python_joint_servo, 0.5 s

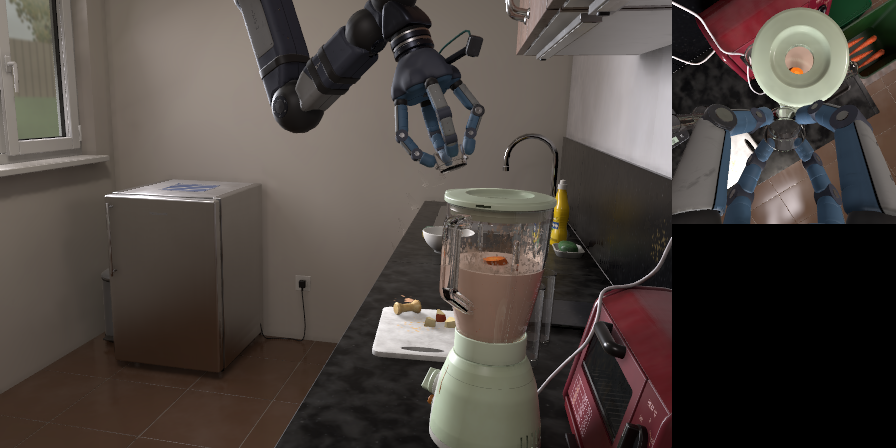R joints 80 17 120 0 -112 137, 76 -439 1204, 7 -42 -91, -78 54 -31, 39, tips 0 -27 146, 29 0 146, 0 27 146, -27 0 146. Torso joints 649. Base. Camera -566 -1031 1271, 59 78 -20, 80 -60 1
arm.servo_j([1.400, 0.292, 2.092, 0.008, -1.947, 2.389])
arm.gripper.move(0.039)
arm.move_thumb(0.000, -0.027, 0.146)
arm.move_index(0.029, 0.000, 0.146)
arm.move_middle(0.000, 0.027, 0.146)
arm.move_ring(-0.027, 0.000, 0.146)
torso.move(0.649)
base.move(0.000, 0.000, 0.000)

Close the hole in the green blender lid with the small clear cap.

arm.servo_j([1.443, 0.618, 1.515, -0.004, -1.847, 2.364])
arm.gripper.move(0.024)
arm.move_thumb(0.000, -0.015, 0.141)
arm.move_index(0.011, -0.001, 0.139)
arm.move_middle(0.000, 0.007, 0.138)
arm.move_ring(-0.010, 0.001, 0.139)
